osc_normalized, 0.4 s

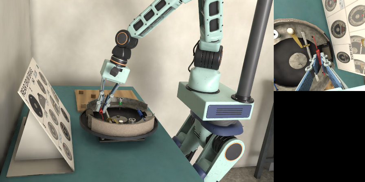R 480 41 101, 28 0 -96, 96 0 28, 11. Base. Camera 631 1041 514, -26 -91 -32, -96 25 9

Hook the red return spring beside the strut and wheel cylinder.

[0.001, -0.002, -0.060, 0.000, 0.000, 0.000, 1.00, 0.000, 0.000, 0.000]
